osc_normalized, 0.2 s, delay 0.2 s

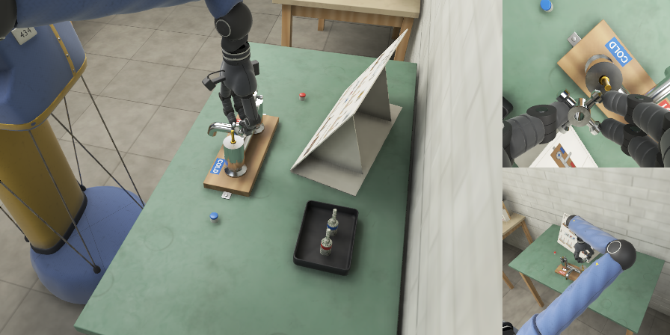R 771 -181 203, 2 0 -100, -63 78 -1, 30, tips 0 -27 176, 15 25 178, -15 26 178. Base. Camera 977 -978 894, -16 68 -72, 98 20 -3

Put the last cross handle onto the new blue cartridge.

[-0.027, 0.009, -0.050, 0.000, 0.000, 0.000, 0.80, 0.000, 0.000, 0.000, 0.000, 0.000, 0.000, 0.000, 0.000, 0.000, 0.000, 0.000, 0.000]
